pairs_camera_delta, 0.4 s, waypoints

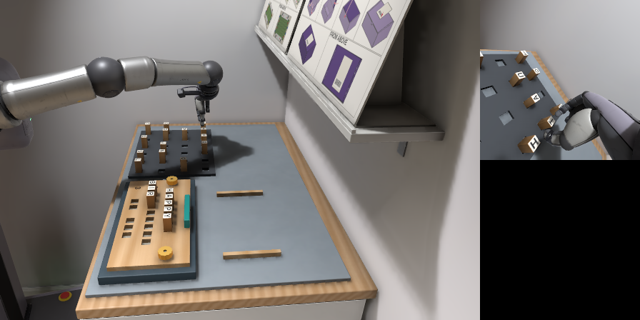R -124 -127 1213, -3 88 47, -25 -46 85, 17, tips 12 19 104, 13 59 106, 6 36 62, -9 34 55. Base. Camera 552, 3 -88 -47

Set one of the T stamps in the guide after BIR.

position x=+5 y=-2 z=+28 rotation rx=+0.0 ry=+5.1 rz=+2.1 grip=+1 thumb thumb_x=+0 thumb_y=+0 thumb_z=+0 index index_x=+0 index_y=+0 index_z=+0 middle middle_x=+0 middle_y=+0 middle_z=+0 ring ring_x=+0 ring_y=+0 ring_z=+0 | base forward=+0 left=+0 turn_left=+0.0
